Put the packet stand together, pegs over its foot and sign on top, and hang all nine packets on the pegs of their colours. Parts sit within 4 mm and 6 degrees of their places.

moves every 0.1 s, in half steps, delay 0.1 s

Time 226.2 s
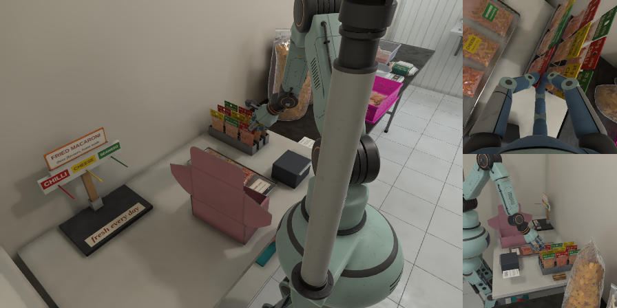C539 R522675516456582538563498578001t500491647i506505646m493505646e552546454

R500452500i491492494
R502428500t500509495
R502410500
R500400500
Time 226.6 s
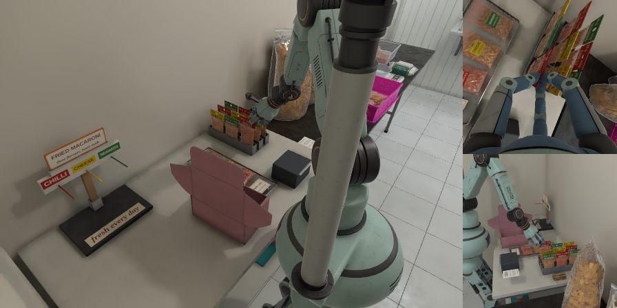C539 R522666516456581538563498578000t500491647i506505646m494505646e553540447

R498394498
R494394493500498500500
R487402484500494500500
R464426464500488498500i492492494m507492495
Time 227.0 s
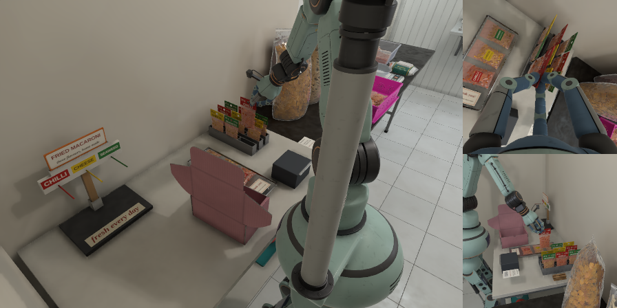C539 R522643515456581538563497578000t500491647i506505646m494505646e555529431

R441452443502480498500
R429468431504476499500
R426474429502476500500
R426476427502476500500
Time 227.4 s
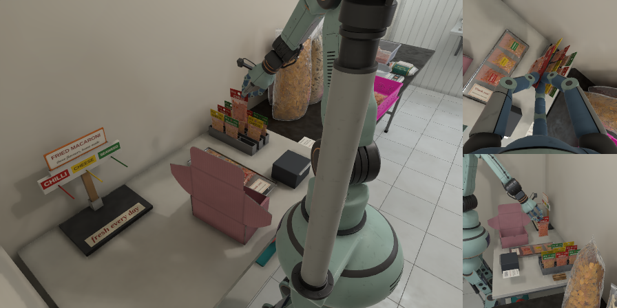C539 R511631504453581534552495585000t500491647i506504646m494504646e554524418

R426474427502476500500
R426474427502476500500
R426474427504476499500
R426474429504476499500
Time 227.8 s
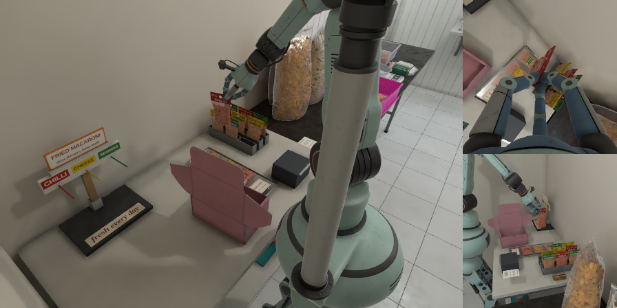C539 R496626490449581527538493592000t500491647i506504646m494504646e553521408

R429474431502474500500
R428476427502474500500
R428478427502474500500
R428480427502474500500t500510495i493491494m507493495
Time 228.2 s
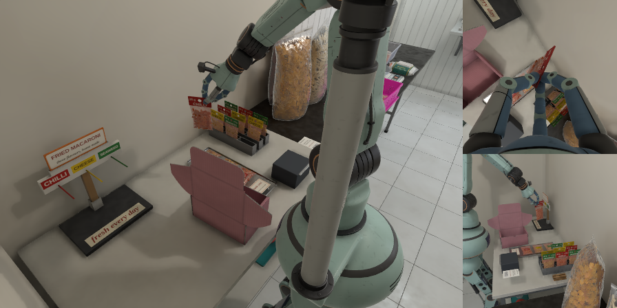C539 R478620472445581519518489598000t500491647i506504646m494504646e554520401

R426484425502472500500
R427490423504472499500
R429494423504470499500
R429500421504468499500
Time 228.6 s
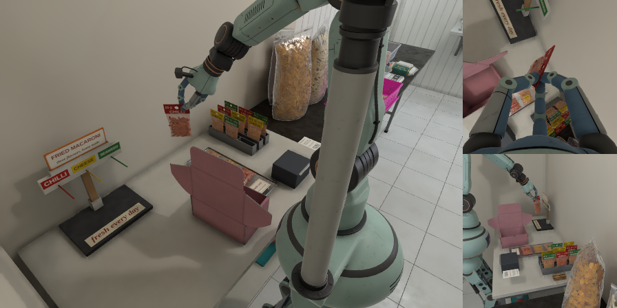C539 R464617457443582511500487599000t500491647i506504646m494504646e553520399

R431508422502470500500
R431516422502470500500
R433524424504468499500m506492495
R434534426504468499500
